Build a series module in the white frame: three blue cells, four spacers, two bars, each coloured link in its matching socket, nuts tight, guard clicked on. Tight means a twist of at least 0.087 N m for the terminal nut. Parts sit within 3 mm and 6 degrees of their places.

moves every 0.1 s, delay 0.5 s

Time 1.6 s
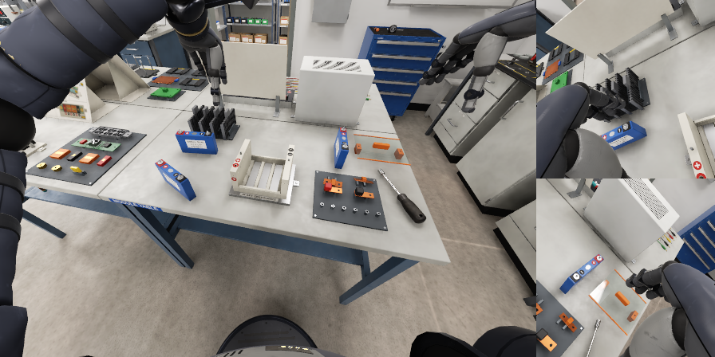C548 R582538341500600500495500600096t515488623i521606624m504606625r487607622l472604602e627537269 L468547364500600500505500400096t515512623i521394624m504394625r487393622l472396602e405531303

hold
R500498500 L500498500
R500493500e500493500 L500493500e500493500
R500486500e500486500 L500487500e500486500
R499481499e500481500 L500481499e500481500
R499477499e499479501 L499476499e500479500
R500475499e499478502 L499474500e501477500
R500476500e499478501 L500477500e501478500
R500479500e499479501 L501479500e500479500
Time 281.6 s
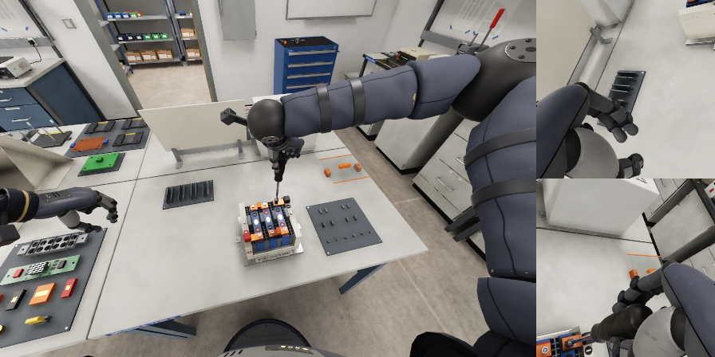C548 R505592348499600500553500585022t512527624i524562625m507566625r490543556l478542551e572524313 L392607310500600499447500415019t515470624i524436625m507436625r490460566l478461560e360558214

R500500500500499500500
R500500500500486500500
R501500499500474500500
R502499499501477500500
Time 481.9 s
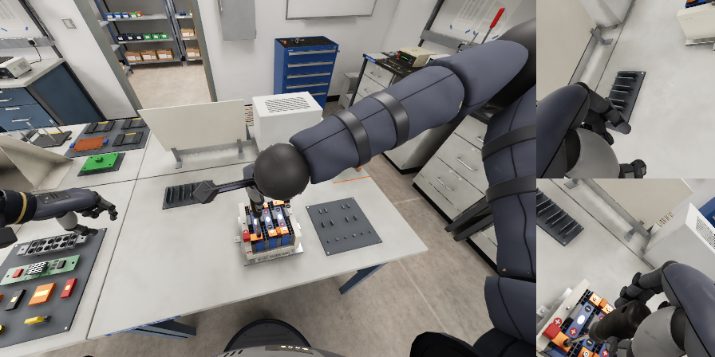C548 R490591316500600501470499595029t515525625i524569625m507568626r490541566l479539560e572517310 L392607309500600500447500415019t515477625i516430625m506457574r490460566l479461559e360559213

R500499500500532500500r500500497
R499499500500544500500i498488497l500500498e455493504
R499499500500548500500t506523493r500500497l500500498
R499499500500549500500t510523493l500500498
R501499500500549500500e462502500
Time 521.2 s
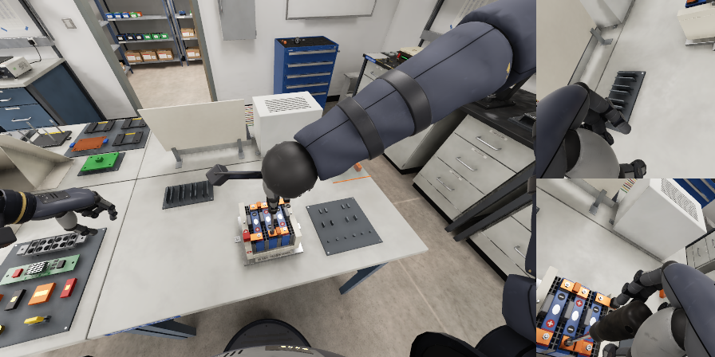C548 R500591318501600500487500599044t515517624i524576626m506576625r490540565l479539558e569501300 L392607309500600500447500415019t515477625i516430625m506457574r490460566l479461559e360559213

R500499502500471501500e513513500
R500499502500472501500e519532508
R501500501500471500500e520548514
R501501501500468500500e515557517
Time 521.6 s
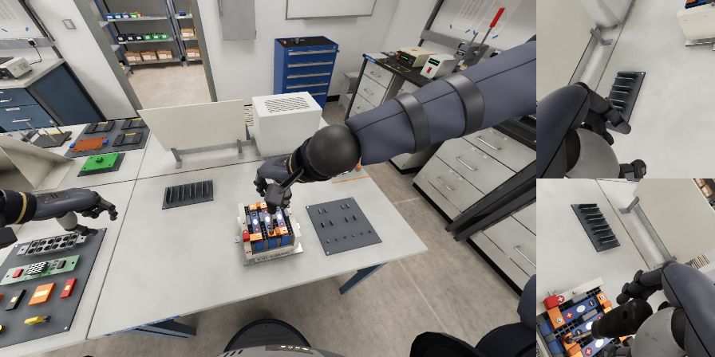C548 R500592318502600500426501567044t515517624i524576626m506576625r490540566l479539560e588506297 L392607309500600500447500415019t515477625i516430625m506457574r490460566l479461559e360559213

R501501501500463500500e506562519
R500501501500459500500e495561520
R500501500500452500500
R500500500500446500500
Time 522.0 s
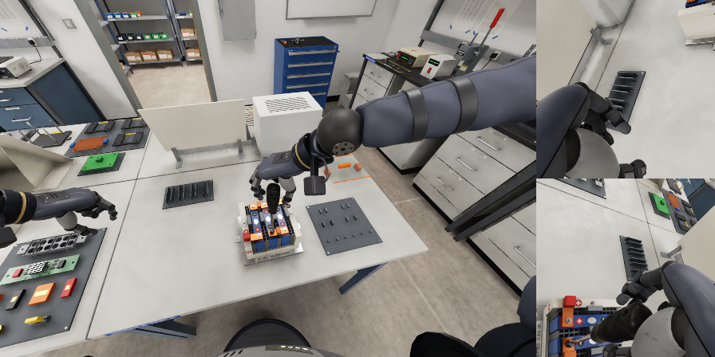C548 R500591318501600500404501528044t515517624i524576626m506576625r490540566l479539560e596514297 L392607309500600500447500415019t515477625i516430625m506457574r490460566l479461559e360559213

R499500500500442500500
R498500500500443499500e451506522
R498500500500461499500
R499500500500485499500
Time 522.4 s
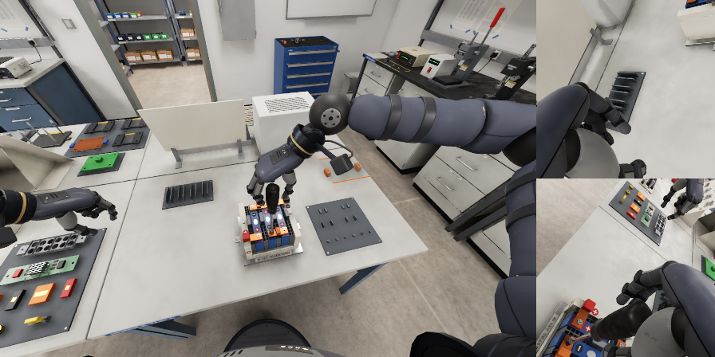C548 R500591318501600500404501471044t515517624i524576626m506576625r490540566l479539560e598540305 L392607309500600500447500415019t515477625i516430625m506457574r490460566l479461559e360559213

hold
hold
R501500500501500500500
hold
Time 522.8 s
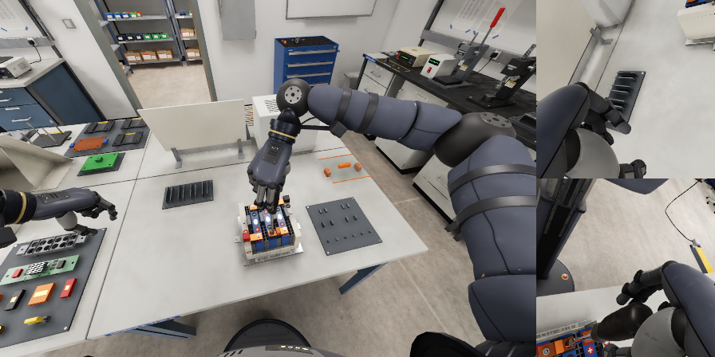C548 R500591318500600500456500410044t515517624i524576626m506576625r490540566l479539560e582548314 L392607309500600500447500415019t515477625i516430625m506457574r490460566l479461559e360559213

Rt500505500i500494500m500495500
hold
Rt500505500i500494500m500495500
Rt499504500i500494500m500495500
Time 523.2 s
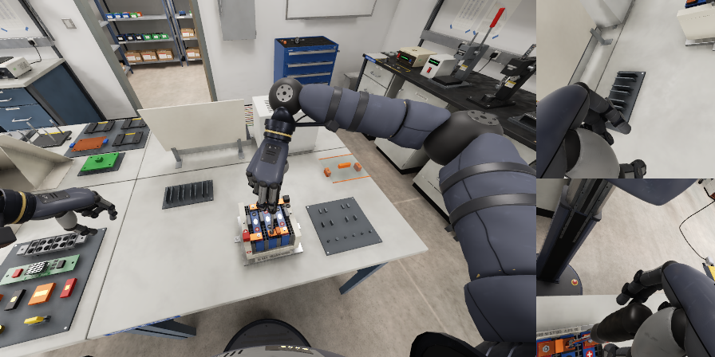C548 R500591319500600500462500407044t515517624i524576626m506576625r490540566l479539560e578548316 L392606309500600500447500415019t515477625i516430625m506457574r490460566l479461559e360559213

Rt499504500i500494500m500495500
Rt500504500i500494500m500495500
Rt500505500i500494500m500495500
Rt500501500i500498500m500495500
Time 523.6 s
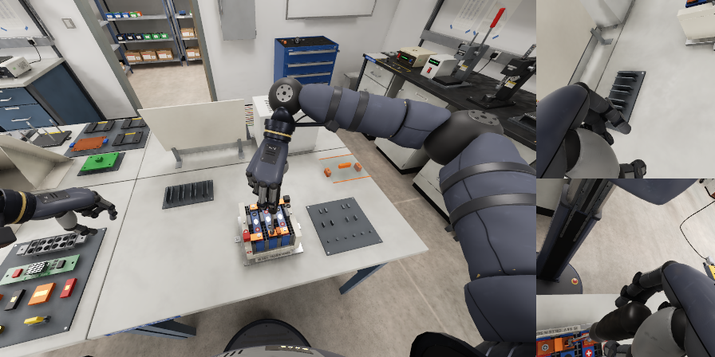C548 R500591318500600500462500407035t516521624i524571626m506572625r490540566l479539560e579548316 L392607309500600500447500415019t515477625i516430625m506457574r490460566l479461559e360559213

Rt501506499i499496499m500498499
Rt501514497i499494498m500496498r500500497l500501498
Rt502521494i499491497m500493497l501500497
Rm499492497r500500497l501501497
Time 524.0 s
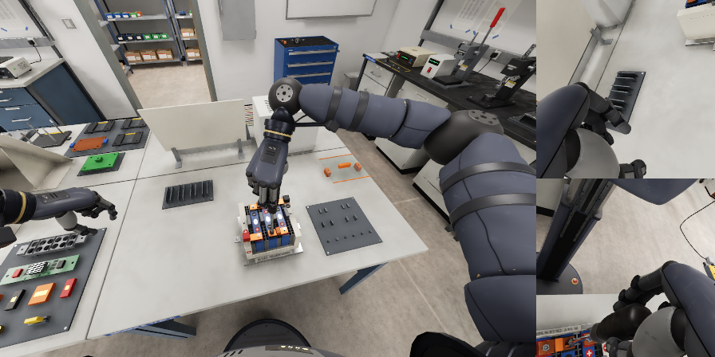C548 R500591319500600500462500407026t515524625i524565626m506566625r490540566l479539560e578548316 L392606309500600500447500415019t515477625i516430625m506457574r490460566l479461559e360559213

R500500500500508500500t502521494i498489496m499490496r500500497l501501498
R500500500500529500500t502520494i498488496r500500497l500500498
R501500500500546500500r500500497l500500498e538494484
R502500499500553501500i498489497r500500497l500500498
R502500499500552501500
